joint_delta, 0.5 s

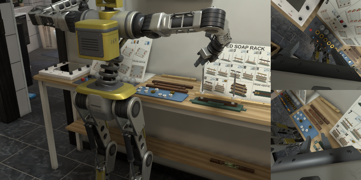R joints 56 110 -81 119 -42 47 -83, 305 -356 206, 31 62 -72, 90 -45 0, 35. L joints 109 88 -90 120 -80 106 -117, 320 380 315, 0 0 -100, 48 -88 0, 110. Torso joints 459. Base. Camera -1189 -851 670, 80 47 -36, 50 -87 -4

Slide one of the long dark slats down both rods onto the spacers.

R440228624487128560841500 L500501500500500500499500 B500500500
